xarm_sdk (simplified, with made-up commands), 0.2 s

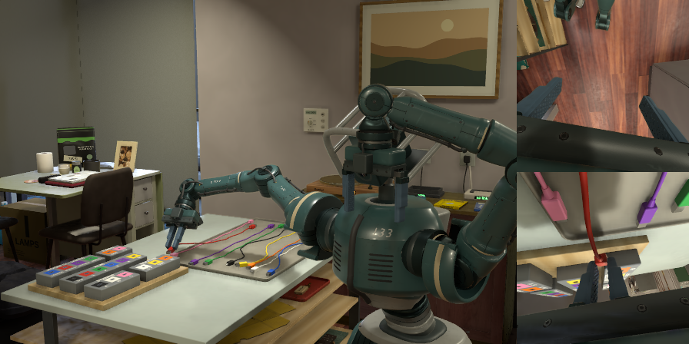R 175 -723 66, 61 31 -73, -45 89 1, 14. L 305 178 353, 0 0 -100, 0 100 0, 110. Base. Camera 1238 909 633, -65 -74 -17, -75 66 -1
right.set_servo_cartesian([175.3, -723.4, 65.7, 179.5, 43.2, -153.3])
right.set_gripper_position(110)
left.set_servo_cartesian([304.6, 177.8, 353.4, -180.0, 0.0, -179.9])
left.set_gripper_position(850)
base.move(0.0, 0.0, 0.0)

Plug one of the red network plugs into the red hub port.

right.set_servo_cartesian([198.4, -717.4, 86.9, 180.0, 36.4, -146.2])
right.set_gripper_position(3)
left.set_servo_cartesian([304.7, 177.7, 353.7, -180.0, 0.0, -179.9])
base.move(0.0, -0.1, 0.0)
